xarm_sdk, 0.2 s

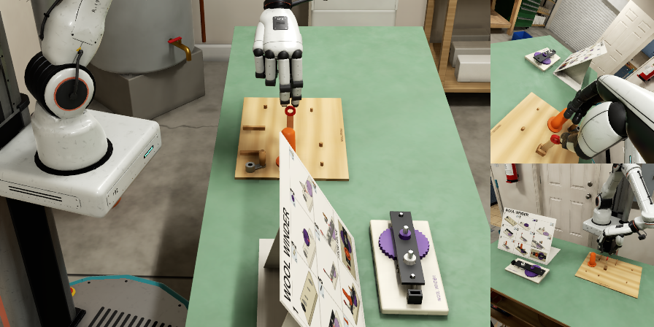R 466 297 146, 6 -14 -99, 33 -93 16, 28, tips 21 42 176, 34 91 178, 9 91 178, -14 57 93, -31 55 84. Base. Camera 880 -1082 981, -29 76 -58, 94 34 -2
arm.set_servo_cartesian([466.0, 297.4, 146.4, 170.9, -0.6, 19.6])
arm.set_gripper_position(175)
arm.move_thumb(21.0, 41.8, 176.5)
arm.move_index(34.1, 91.3, 178.5)
arm.move_middle(8.7, 90.8, 177.9)
arm.move_ring(-13.8, 57.1, 93.3)
arm.move_little(-30.5, 55.3, 84.4)
base.move(0.0, 0.0, 0.0)

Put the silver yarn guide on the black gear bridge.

arm.set_servo_cartesian([454.7, 304.9, 138.5, 171.2, 0.4, 17.1])
arm.set_gripper_position(176)
arm.move_thumb(21.1, 41.5, 176.5)
arm.move_middle(8.7, 91.0, 178.0)
arm.move_little(-30.3, 55.3, 84.5)
base.move(-0.1, -0.1, 0.0)
